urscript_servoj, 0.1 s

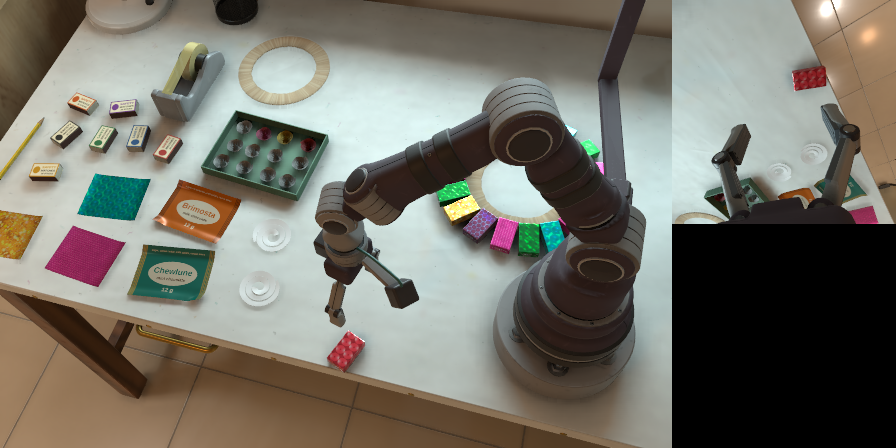R joints 3 27 23 104 17 51 21, 254 58 124, -1 -1 -100, 27 96 -1, 68. Camera 109 381 851, 23 -48 -85, -95 -28 -10
servoj([0.0472, 0.4641, 0.4101, 1.8133, 0.2957, 0.8851, 0.3623])
rq_move(67)

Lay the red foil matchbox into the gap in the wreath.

servoj([-0.0582, 0.6937, 0.4233, 1.7508, 0.3490, 0.7120, 0.4882])
